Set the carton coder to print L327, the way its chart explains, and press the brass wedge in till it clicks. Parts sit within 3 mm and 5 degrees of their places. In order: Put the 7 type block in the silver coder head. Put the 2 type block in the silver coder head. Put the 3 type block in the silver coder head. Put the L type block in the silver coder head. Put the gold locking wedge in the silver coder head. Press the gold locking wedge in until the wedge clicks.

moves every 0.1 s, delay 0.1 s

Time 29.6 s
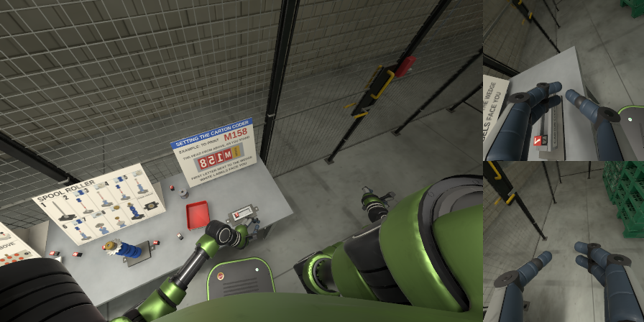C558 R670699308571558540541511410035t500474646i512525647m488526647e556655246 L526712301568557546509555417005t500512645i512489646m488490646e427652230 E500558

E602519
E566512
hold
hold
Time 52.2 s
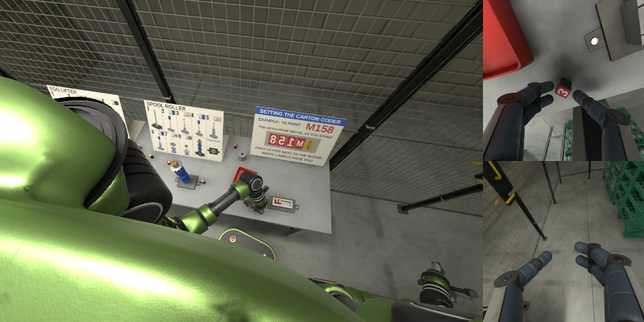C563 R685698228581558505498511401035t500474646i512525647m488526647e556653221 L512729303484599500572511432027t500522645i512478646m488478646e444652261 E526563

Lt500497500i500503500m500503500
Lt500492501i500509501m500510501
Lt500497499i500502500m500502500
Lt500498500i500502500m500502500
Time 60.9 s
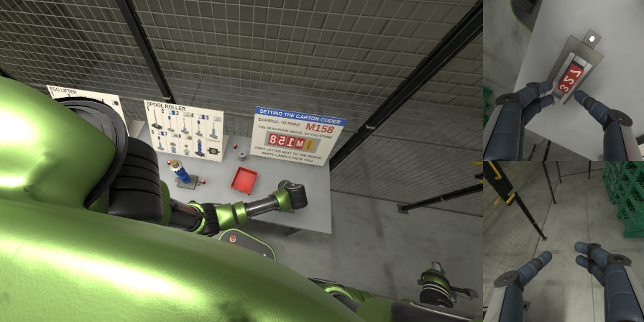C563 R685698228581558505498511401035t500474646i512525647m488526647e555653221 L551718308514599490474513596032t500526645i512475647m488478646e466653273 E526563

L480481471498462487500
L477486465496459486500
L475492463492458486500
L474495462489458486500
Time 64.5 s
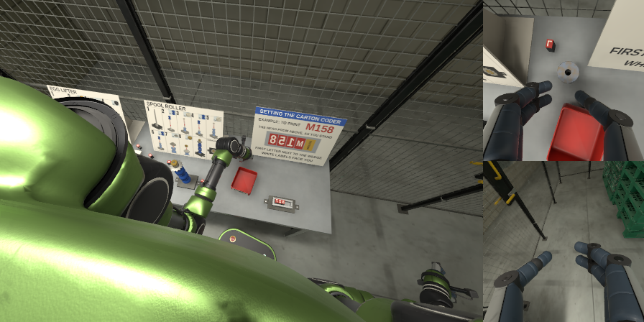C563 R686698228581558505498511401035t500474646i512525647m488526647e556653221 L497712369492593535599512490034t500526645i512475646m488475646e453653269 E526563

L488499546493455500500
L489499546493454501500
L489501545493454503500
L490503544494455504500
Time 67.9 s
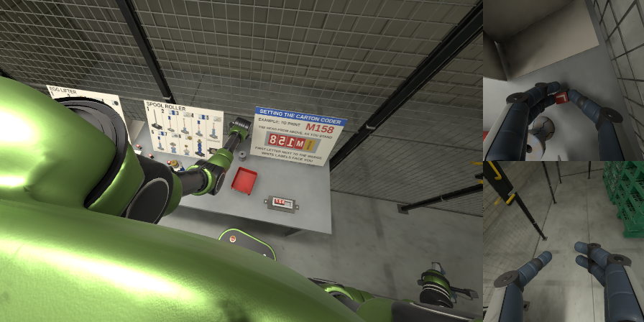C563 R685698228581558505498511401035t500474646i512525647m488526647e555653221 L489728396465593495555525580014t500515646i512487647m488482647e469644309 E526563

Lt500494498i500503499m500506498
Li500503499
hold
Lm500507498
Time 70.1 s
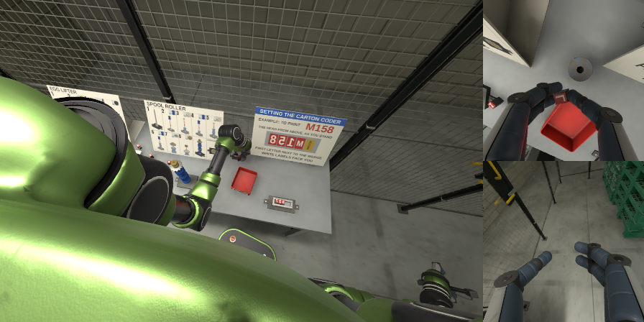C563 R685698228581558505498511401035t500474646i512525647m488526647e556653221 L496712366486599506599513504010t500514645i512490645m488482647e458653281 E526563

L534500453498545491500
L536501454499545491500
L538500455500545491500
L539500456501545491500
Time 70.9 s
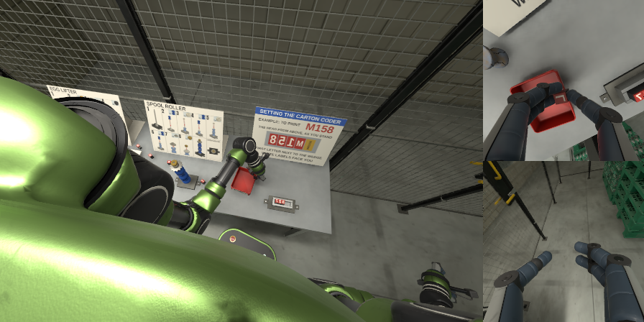C563 R685698228581558505498511401035t500474646i512525647m488526647e555653221 L520712339510599508562500421010t500514645i512490645m488482647e457653275 E526563

L542500460507544492500
L542500460508544493500
L542500460509544494500
L543500460510544494500
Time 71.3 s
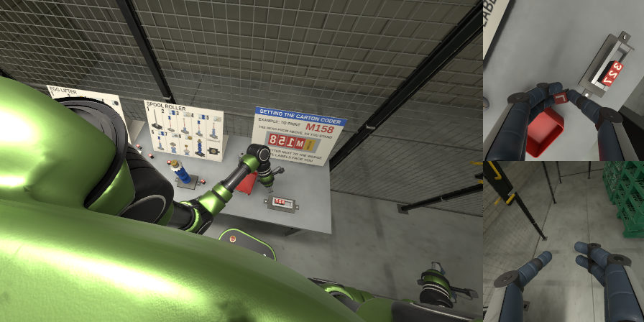C563 R685698228581558505498511401035t500474646i512525647m488526647e555653221 L533713327522597509520504402010t500514645i512490645m488482647e459653275 E526563

L543500461511543495500
L542501461511542496500
L538502464511539497500
L533503469510534497500
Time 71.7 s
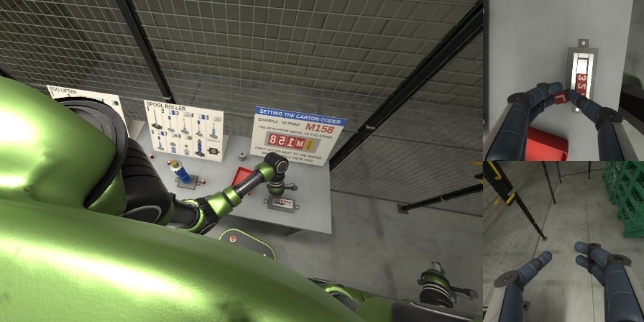C563 R685698228581558505498511401035t500474646i512525647m488526647e555653221 L547713315530595508475516404010t500514645i512490645m488482647e463653277 E526563

L525505475508526498500
L519507482506519499500
L512512487
L508515491502506499500
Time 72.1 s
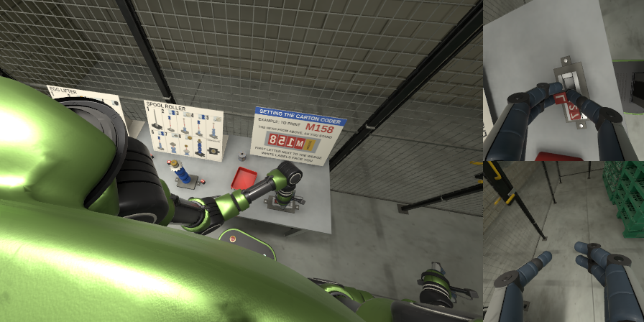C563 R685698228581558505498511401035t500474646i512525647m488526647e555653221 L555715307534594507450524417010t500514645i512490645m488482647e468652278 E526563

L504513495
L502508497
hold
hold
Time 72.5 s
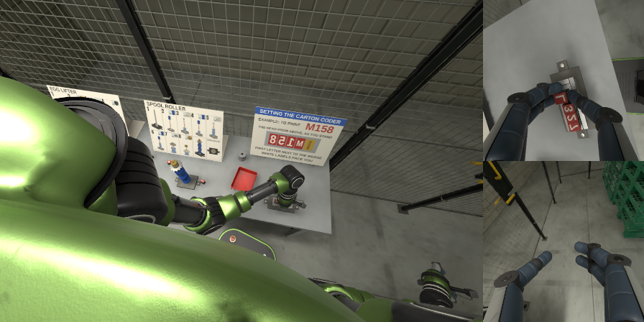C563 R685698228581558505498511401035t500474646i512525647m488526647e555653221 L557718306535593507447526419010t500514645i512490645m488482647e470652278 E526563

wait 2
L497500500t500497499m500508498
L495501499499499501500
L494502499
L493503499499498501500
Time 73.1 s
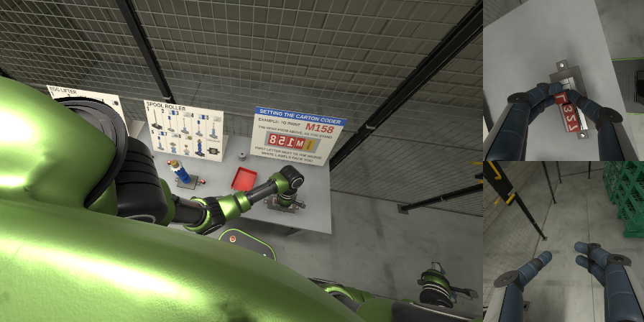C563 R685698228581558505498511401035t500474646i512525647m488526647e555653221 L556719306535594507448525419011t500514645i512490645m488483647e469652278 E526563

L494504499
L495505500
L496505500
L497506500
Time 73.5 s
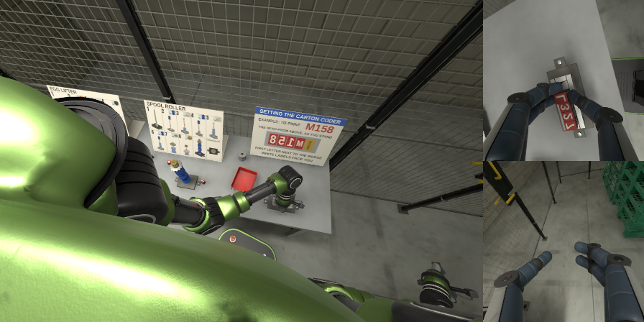C563 R685698228581558505498511401035t500474646i512525647m488526647e555653221 L555721306534594507449524418011t500514645i512490645m488483647e469652278 E526563

L497506500
L498507500
L498506500
hold
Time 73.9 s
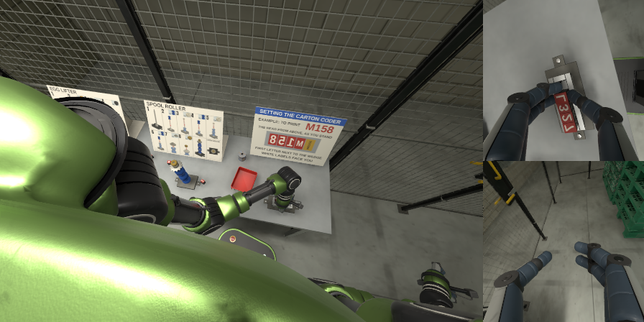C563 R685698228581558505498511401035t500474646i512525647m488526647e555653221 L554722306534594507449524418011t500514645i512490645m488483647e469652277 E526563

hold
hold
Lt500497499m500505498
Lt500499500m500502499
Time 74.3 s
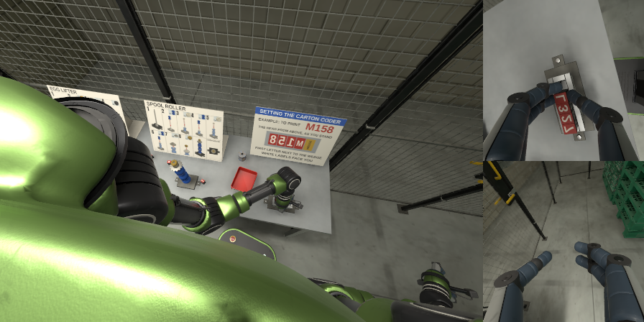C563 R685698228581558505498511401035t500474646i512525647m488526647e555653221 L555723306534594507449524418010t500514645i512490645m488483647e469652278 E526563

Lt500501500i500499500m500499500
L499499499t500503500i500497500m500498500
L499495499t500504500i500496500m500497500
L498488500t500506500i500495500m500497499
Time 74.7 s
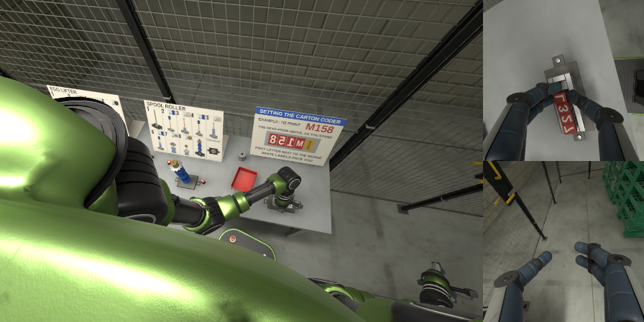C563 R685698228581558505498511401035t500474646i512525647m488526647e555653221 L555723306534594507449524418013t500515645i512488645m488480647e469652278 E526563

L494478502500497499500t500511501i500489501m500493500
L487469506500493498500i500490501m500496500
L469467515500487497500i500492501
L451468524500482496500t500502500
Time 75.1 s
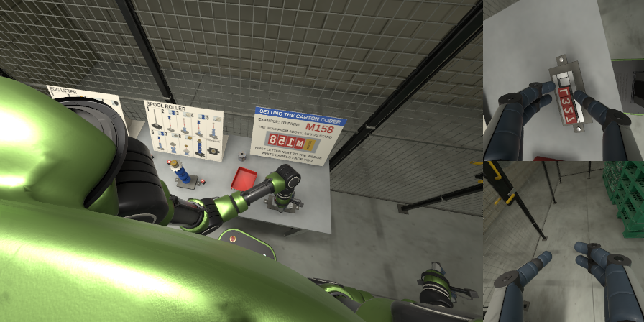C563 R685698228581558505498511401035t500474646i512525647m488526647e555653221 L553716307534594508452525416031t500525646i512478646m488475647e467652277 E526563

L435474532501478496500
L426480537503476496500
L421484540504474497500i500499500
L420486540505473498500
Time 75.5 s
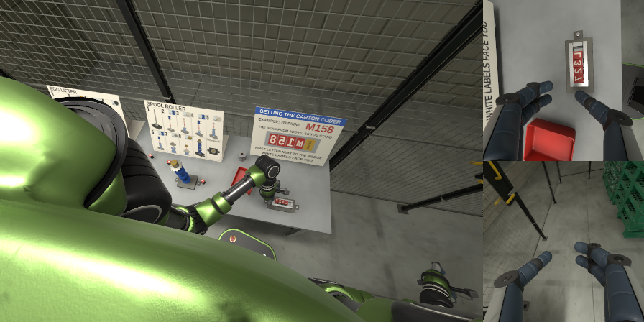C563 R685698228581558505498511401035t500474646i512525647m488526647e556653221 L532708318536592518476528407033t500526646i512476646m488475647e451653267 E526563

L420487541506473499500
L421488540507472501500
L421488541508472503500
L421487541508472505500
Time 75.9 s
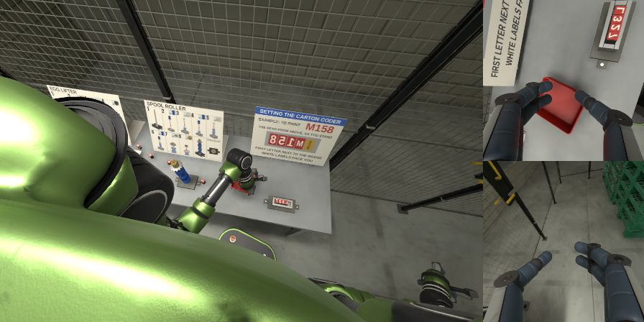C563 R686698228581558505498511401035t500474646i512525647m488526647e556653221 L511705330531590531500532405034t500526646i512475646m488475647e446653259 E526563

L420487542508472507500
L420487541507471509500
L420488542506471510500
L420488541505471510500
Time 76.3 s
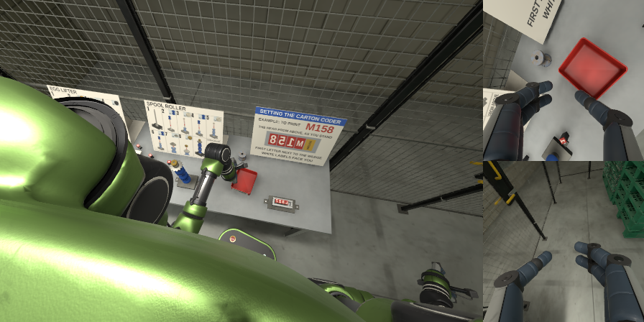C563 R686698228581558505498511401035t500474646i512525647m488526647e556653221 L487701343514589544525540412034t500526646i512475646m488475647e448652252 E526563

L420488541505471509500
L420487540506471509500
L419487539507472508500
L418487537507472508500
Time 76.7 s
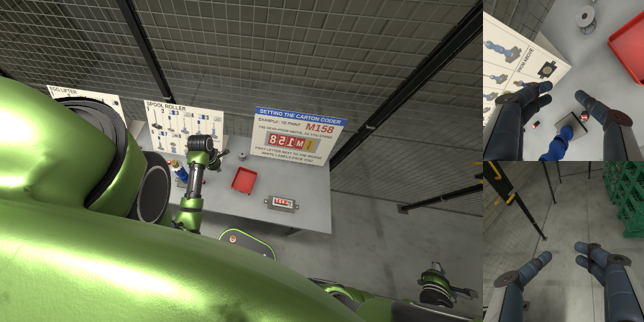C563 R686698228581558505498511401035t500474646i512525647m488526647e556653221 L463697355492587549546547425034t500526646i512475646m488475647e452652255 E526563

L416487535508473507500
L415487533509473507500
L414487531510473506500
L414488528510474505500
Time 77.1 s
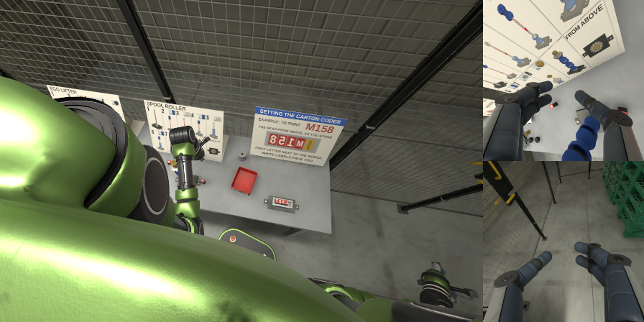C563 R686698228581558505498511401035t500474646i512525647m488526647e556653221 L437693366472581551561556444034t500526646i512475646m488475647e455653263 E526563

L413487525511474505500
L412487522512475505500
L411487517513476505500
L410487513514477504500
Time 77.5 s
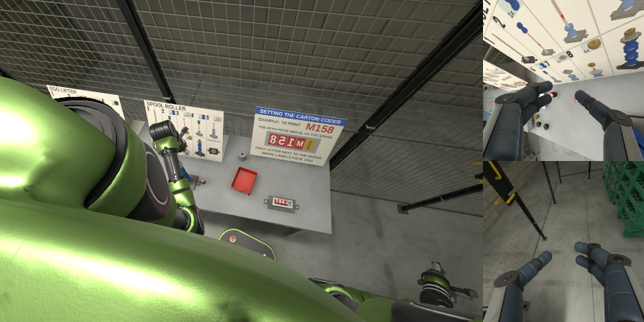C563 R686698228581558505498511401035t500474646i512525647m488526647e556653221 L408689375453573550571565471034t500526646i512475646m488475647e453653273 E526563

L410487507515477504500
L409487501516478504500
L410488492516478504500
L411488485516479503500
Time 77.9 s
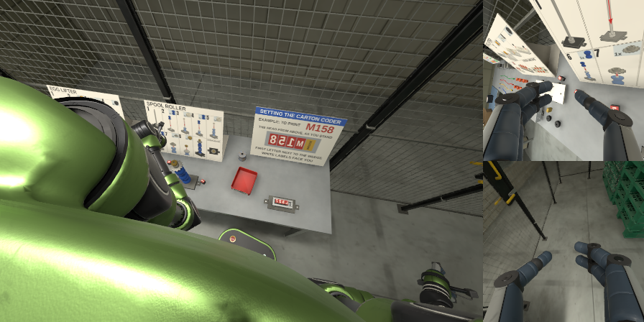C563 R686698228581558505498511401035t500474646i512525647m488526647e556653221 L384685377441565548572569495034t500526646i512475646m488475647e449653278 E526563

L412488478515479502500
L413488472515480501500
L414488469515480500500
L415489467514481499500
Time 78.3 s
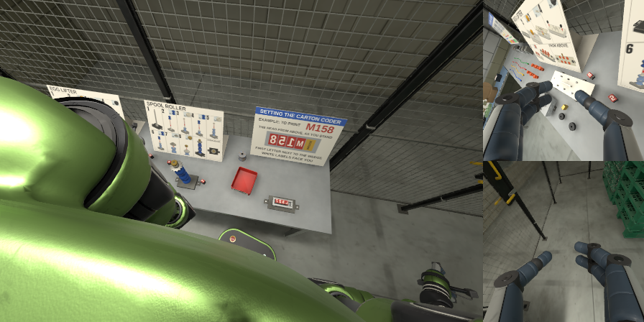C563 R686698228581558505498511401035t500474646i512525647m488526647e556653221 L357682371430557544569569522034t500526646i512475646m488475647e444652281 E526563

L420499468513482497500
L427512470513483496500
L440534476513483494500
L455555482514483493500
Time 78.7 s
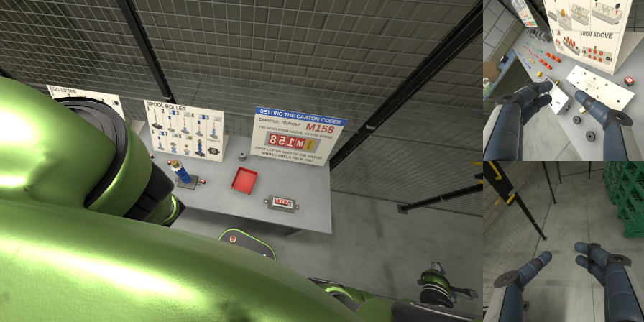C563 R686698228581558505498511401035t500474646i512525647m488526647e556653221 L333682361424553538565562544034t500526646i512475646m488475647e435651283 E526563

L473573488514483491500
L486581493514484491500
L495577495512485491500
L500567497510488492500
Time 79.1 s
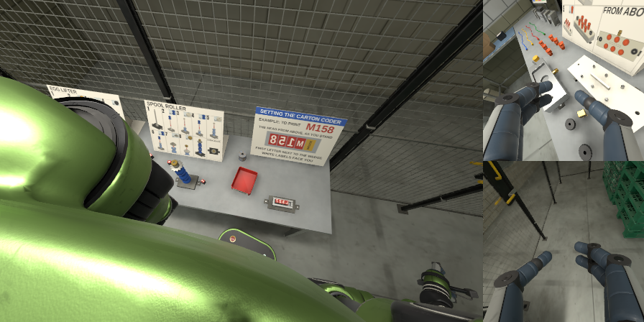C563 R686698228581558505498511401035t500474646i512525647m488526647e556653221 L324703358423555533561548563034t500526646i512475646m488475647e429649285 E526563

L502554498507492495500
L502542498
L502528499501498499500
L501515499
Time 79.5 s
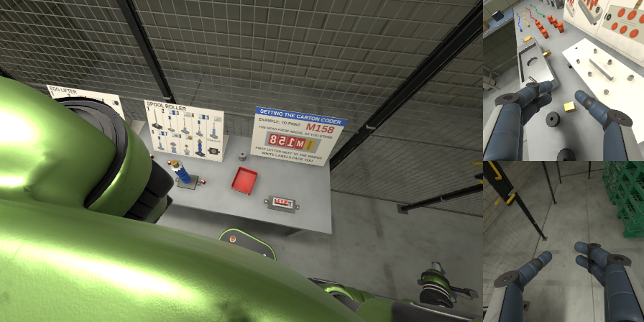C563 R686698228581558505498511401035t500474646i512525647m488526647e556653221 L324720357423557530557540571034t500526646i512475646m488475647e425647287 E526563

hold
hold
hold
hold
hold
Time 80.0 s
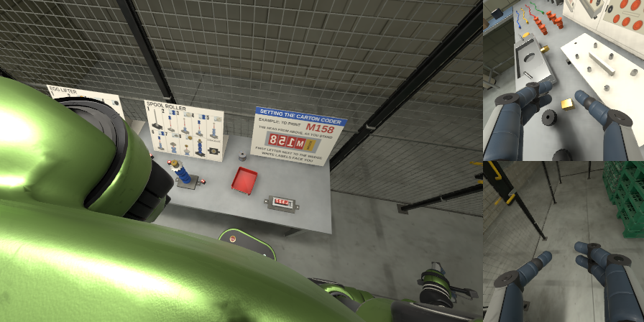C563 R686698228581558505498511401035t500474646i512525647m488526647e556653221 L324722357423557529557540572034t500526646i512475646m488475647e423646288 E526563

hold
L501499499
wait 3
L501504499501498500500
L501510499501497499500t500497500i500503500m500503500
L502516499501497499500t500497499i500502500m500503499
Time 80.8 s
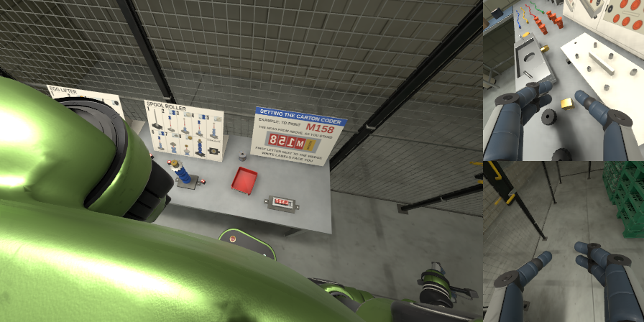C563 R686698228581558505498511401035t500474646i512525647m488526647e556653221 L324723357423557529557540572034t500526646i512475646m488475647e424646288 E526563

L501519499t500497500i500502500m500503500
L501515499t500498500i500501500m500502500
Lt500495499i500503499m500504499
Lt500499500i500501500m500501500
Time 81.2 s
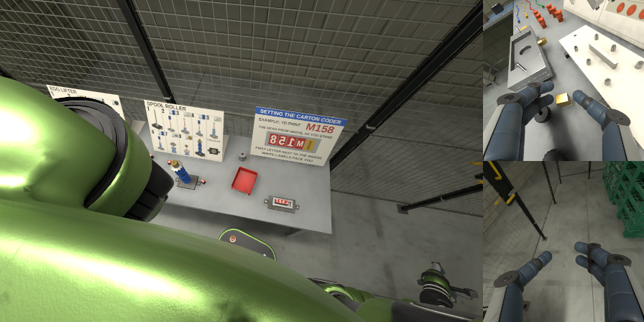C563 R686698228581558505498511401035t500474646i512525647m488526647e556653221 L325728357423557528556539574026t500522645i512478646m488479646e421645290 E526563

Lt500497500i500503500m500504500
Lt500492501i500510501m500509501
Lt500498500i500501500m500501500
L500499499t500497498i500501499m500502498
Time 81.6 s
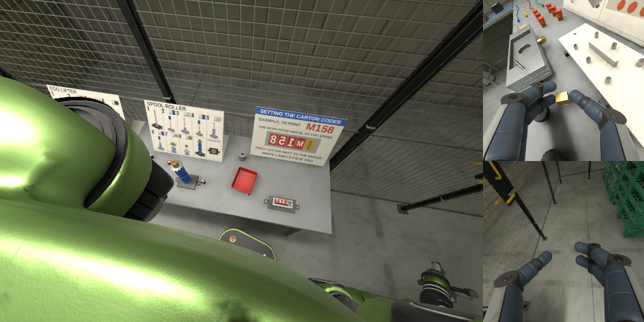C563 R686698228581558505498511401035t500474646i512525647m488526647e556653221 L325729357423557528555539574016t500517646i512483647m488483647e421645290 E526563

Li500499499m500501498
Lt500494498i500504499m500506499
hold
Lt500495500
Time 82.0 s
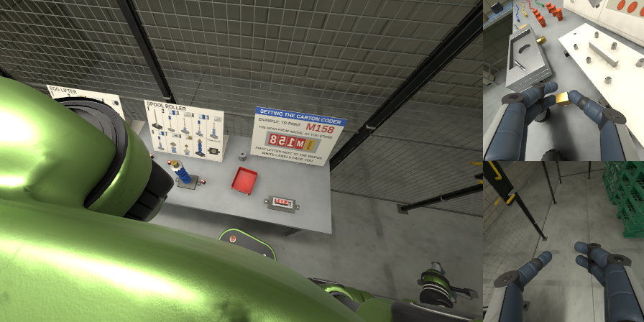C563 R686698228582558505498511401035t500474646i512525647m488526647e556653221 L325729357423558528556539574014t500515644i512484645m488483646e421645290 E526563

hold
Lm500506498
Li500501500
L500498499m500507498
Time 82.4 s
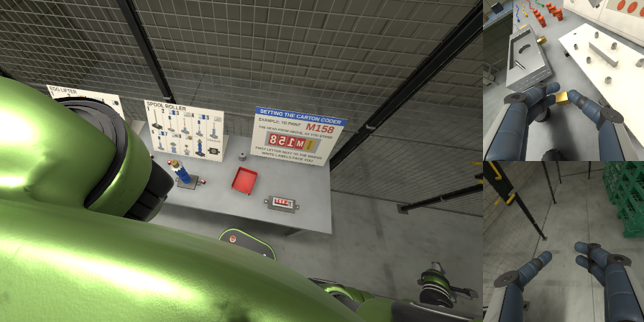C563 R686698228581558505498511401035t500474646i512525647m488526647e556653221 L324728357423557528556539574013t500515645i512486645m488483647e421645290 E526563

L500494499
L500488499
L500482499
L501475499
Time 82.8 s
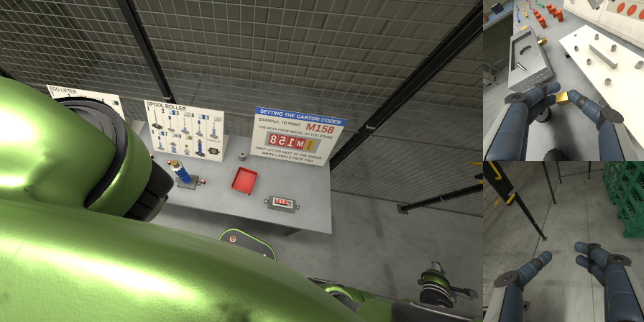C563 R686698228582558505498511401035t500474646i512525647m488526647e556653221 L324727357423557528556539574012t500515645i512487645m488484647e421645290 E526563

L504464500498503502500
L508451502496508505500
L522442508493513507500
L538439513491516508500
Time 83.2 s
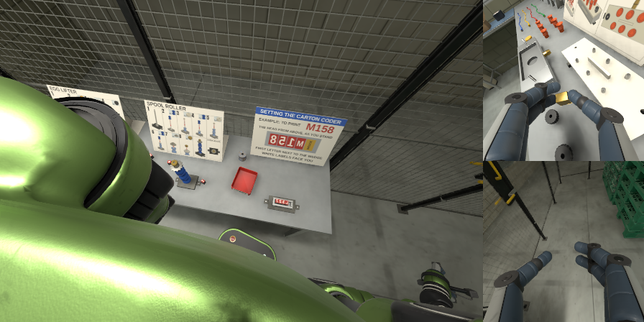C563 R686698228582558505498511401035t500474646i512525647m488526647e556653221 L327713358423556531559543569012t500515645i512487645m488484647e429649285 E526563

L555446520490518509500
L568456525490519508500
L576465528491521507500
L579471530491521505500
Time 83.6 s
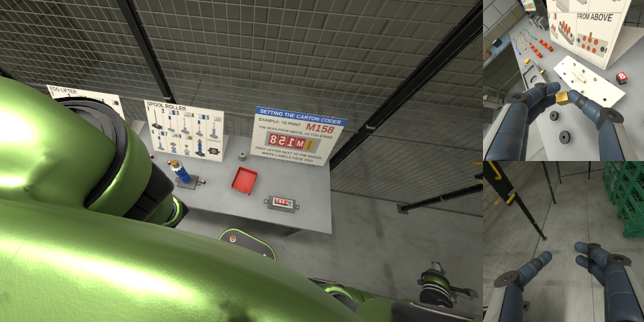C563 R686698228581558505498511401035t500474646i512525647m488526647e556653221 L342700364425553539565553554012t500515645i512487645m488484647e438651281 E526563

L580474531491522503500
L580476531491523501500
L581477530490524498500
L582478527489525496500
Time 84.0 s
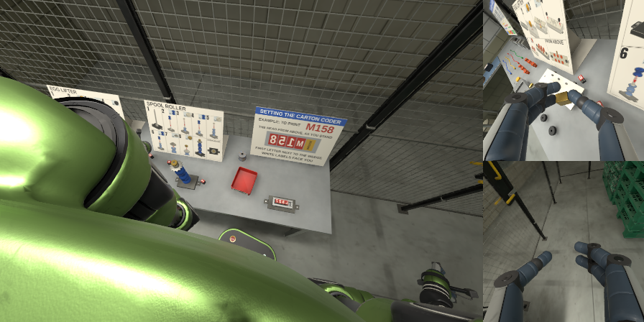C563 R686698228581558505498511401035t500474646i512525647m488526647e556653221 L366692374433555550573560532012t500515645i512487645m488484647e447653277 E526563

L584480522488525494500
L586483517488526493500
L587486510488527492500
L588490504489528491500
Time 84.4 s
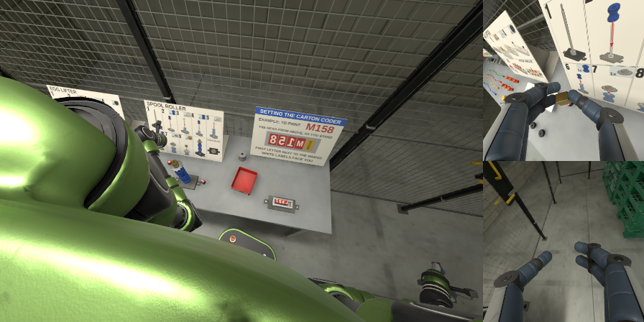C563 R686698228581558505498511401035t500474646i512525647m488526647e556653221 L392686381450565557581558505012t500515645i512487645m488484647e450653276 E526563

L588493497489529491500
L588497491491529490500
L588500485492530490500
L587502480494531490500
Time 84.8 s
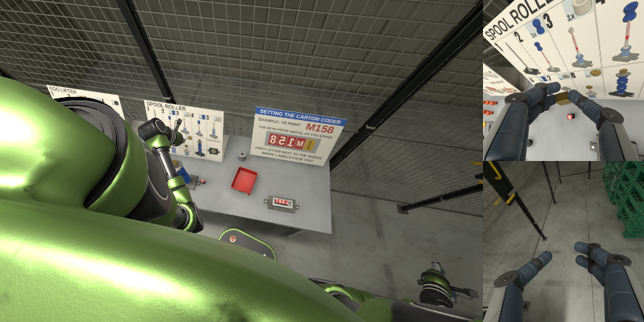C563 R686698228581558505498511401035t500474646i512525647m488526647e556653221 L419684380474575561583550475012t500515645i512487645m488484647e452653274 E526563

L586505475495531490500
L584507471497531489500
L582510467498532488500
L581512464500532488500
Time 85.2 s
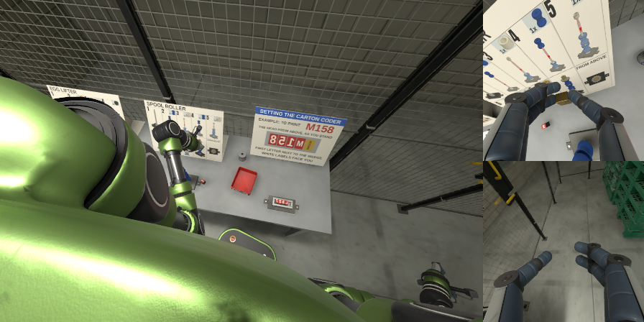C563 R686698228581558505498511401035t500474646i512525647m488526647e556653221 L446685373500579561575540447012t500515645i512487645m488484647e454653268 E526563

L579514461501532487500
L578515459503532486500
L577516457504531486500
L576517456506531485500
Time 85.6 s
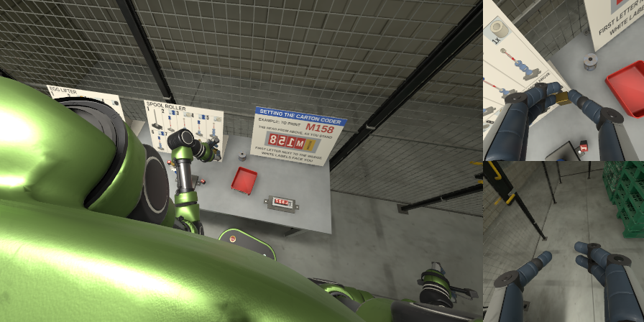C563 R686698228581558505498511401035t500474646i512525647m488526647e556653221 L471690362530577557558533425012t500515645i512487645m488484647e456653260 E526563

L575519454506530485500
L574520453507530484500
L573520452506530484500
L573520452506529485500
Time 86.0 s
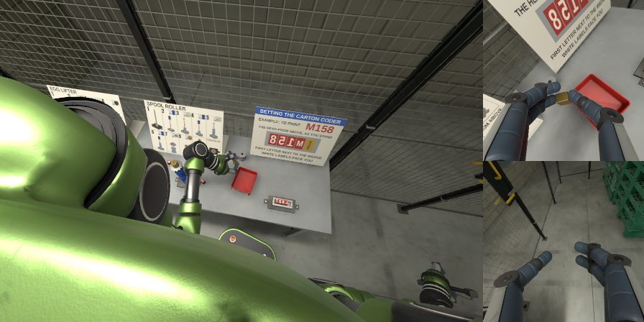C563 R686698228581558505498511401035t500474646i512525647m488526647e556653221 L494695348557567548537531412012t500515645i512487645m488484647e454652252 E526563

L573520452505529487500
L573520452504528490500
L574519453504527492500
L574519453504526495500
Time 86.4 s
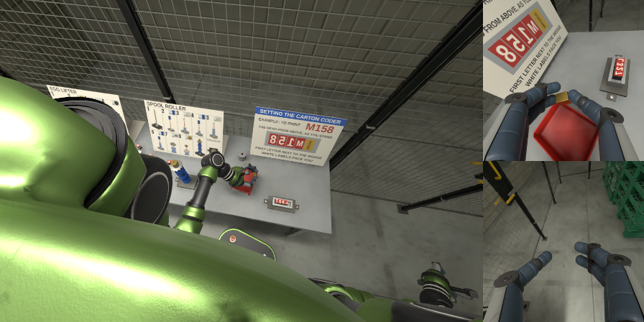C563 R686698228581558505498511401035t500474646i512525647m488526647e556653221 L517701333576557531513533407012t500515645i512487645m488484647e449651250 E526563

L574519452505525497500
L574519452506524499500
L572520453507523501500
L568520456508521502500
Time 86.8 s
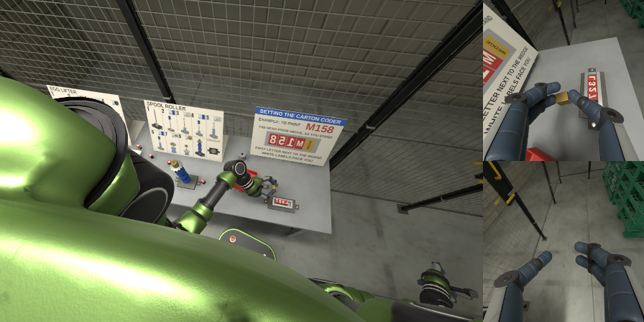C563 R686698228581558505498511401035t500474646i512525647m488526647e556653221 L542707317583554511487539409012t500515645i512487645m488484647e446653260 E526563

L558520463508518503500
L545521471507514502500
L529522481
L516523489
